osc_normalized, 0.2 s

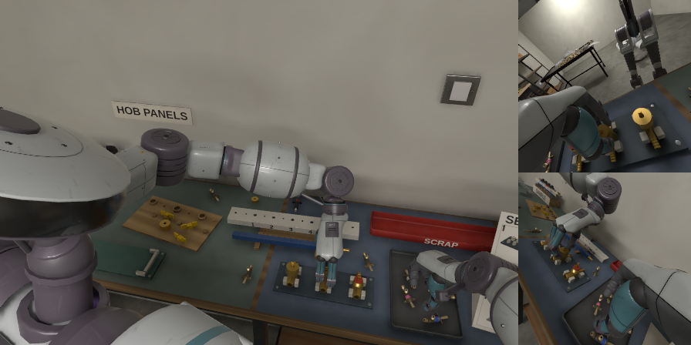R 689 -323 98, 3 12 -99, 70 70 11, 28, tips 21 24 153, 22 91 155, 9 54 93. L 651 -82 59, 1 0 -100, 87 50 0, 24, tips 23 -35 153, 34 -78 155, 9 -83 155. Base. Camera -62 -386 954, 66 47 -59, 56 -83 -3

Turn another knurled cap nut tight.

[0.000, 0.000, 0.000, 0.000, 0.000, 0.000, 0.54, 0.000, 0.000, 0.000, 0.000, 0.000, 0.000, 0.000, 0.000, 0.000, 0.001, -0.005, 0.005, 0.003, 0.005, -0.294, 0.84, 0.000, 0.000, 0.000, 0.000, 0.000, 0.000, 0.000, 0.000, 0.000, 0.000, 0.000, 0.000]
